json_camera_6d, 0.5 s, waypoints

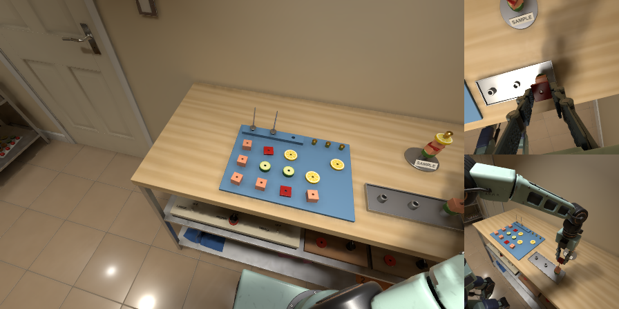R 654 74 565, 1 62 78, 96 20 -17, 35. Base. Camera 659, 0 -63 -78
{"arm": {"position": [0.654, 0.074, 0.565], "rotation": [0.265, -0.755, 0.600, 0.964, 0.203, -0.171], "gripper": 0.035}, "base": [0.000, 0.000, 0.000]}

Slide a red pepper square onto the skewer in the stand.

{"arm": {"position": [0.652, 0.095, 0.580], "rotation": [0.265, -0.755, 0.600, 0.964, 0.203, -0.170], "gripper": 0.033}, "base": [0.001, 0.000, 0.000]}
